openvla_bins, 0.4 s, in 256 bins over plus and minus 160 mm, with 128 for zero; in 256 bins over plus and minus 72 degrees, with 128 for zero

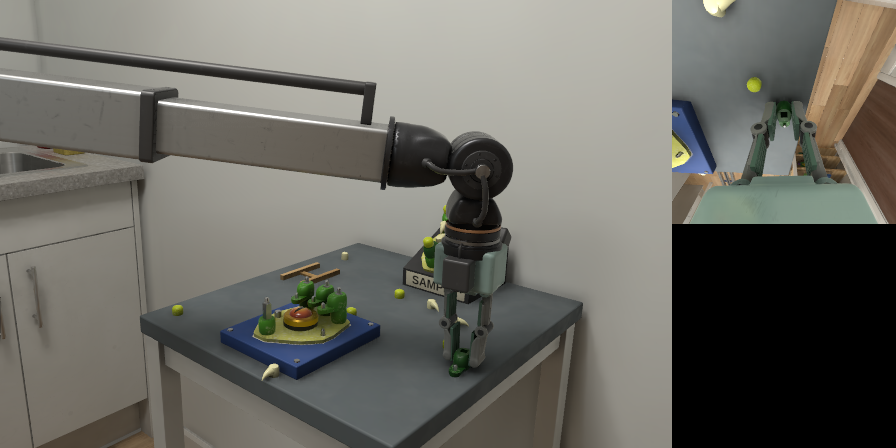R 157 153 746, -1 96 27, 84 15 -52, 20. Base. Camera 366, 1 -96 -27

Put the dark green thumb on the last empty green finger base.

106 103 125 128 166 138 26 128 128 128
